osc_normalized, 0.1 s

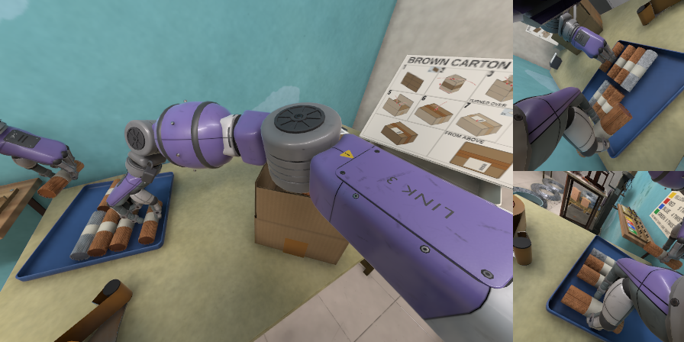R 513 212 36, -3 -11 -99, -5 99 -10, 19, tips 14 17 124, 16 57 125, 6 45 63, -11 43 56. L 637 420 106, 30 15 -94, -1 99 16, 16, tips 15 -23 124, 15 -63 125, 6 -45 63, -10 -43 56. Base. Camera 192 -16 392, 78 -15 -60, -19 -98 0

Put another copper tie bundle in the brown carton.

[0.000, 0.000, 0.000, 0.000, 0.000, 0.000, 0.40, 0.000, 0.000, 0.000, 0.000, 0.051, -0.003, 0.000, 0.000, 0.000, 0.000, 0.000, 0.025, 0.000, 0.000, 0.000, 0.000, 0.000, 0.000, 0.98, 0.000, 0.000, 0.000, 0.000, 0.000, 0.000, 0.000, 0.000, 0.000, 0.000, 0.000, 0.000, 0.000, 0.000, 0.000]
